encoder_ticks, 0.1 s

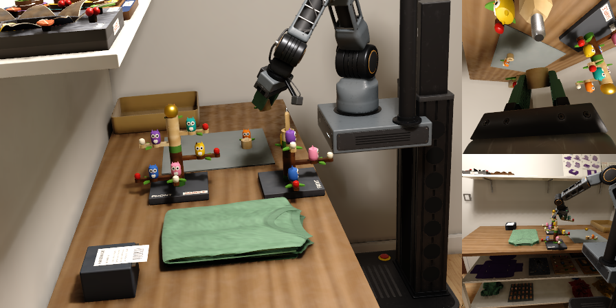R joints -55 21 101 -36 68 115, 395 296 1063, 40 -39 -83, 68 73 -1, 35. Torso joints 524. Base. Camera 525 2159 1594, -1 -94 -34, -100 4 -8
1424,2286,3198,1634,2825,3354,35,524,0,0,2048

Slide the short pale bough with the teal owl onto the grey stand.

1321,2332,3117,1572,2965,3436,25,524,0,0,2048
